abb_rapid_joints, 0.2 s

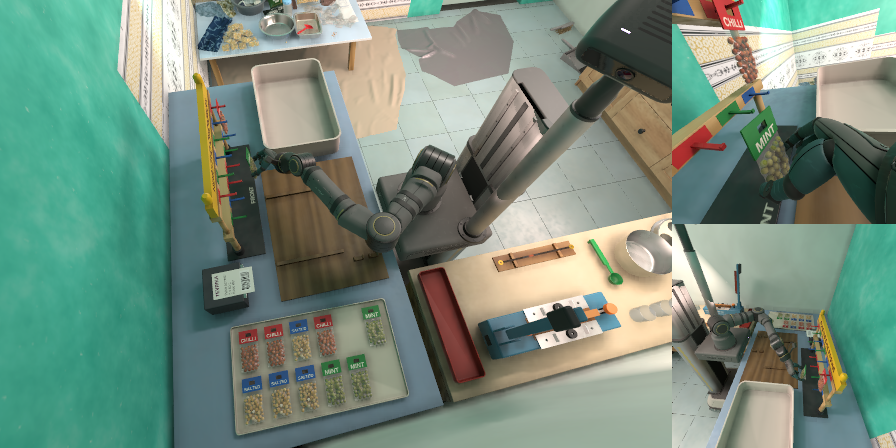R joints -47 92 -88 111 -60 -36 -141, 578 -206 93, 81 0 -59, -9 -99 -12, 31, tips 11 8 105, 13 67 105, 5 37 58. Torso joints 462. Base. Camera 489 485 1001, -13 -42 -90, -97 23 3
MoveAbsJ [-46.6,91.9,-87.8,111.0,-59.6,-36.3,-141.3], vmax, fine, tool0;
g_MoveTo 31.3;
Set_thumb [11.1,7.8,104.7];
Set_index [12.9,66.8,105.4];
Set_middle [5.5,36.5,58.3];
Set_torso [462.4];
Set_base [0.0,0.0,0.0];

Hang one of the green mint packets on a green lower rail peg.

MoveAbsJ [-39.7,101.0,-90.5,106.8,-45.1,-37.9,-151.9], vmax, fine, tool0;
g_MoveTo 16.6;
Set_thumb [11.3,11.8,104.7];
Set_index [12.5,63.1,105.0];
Set_middle [5.4,36.5,59.1];
Set_torso [460.9];
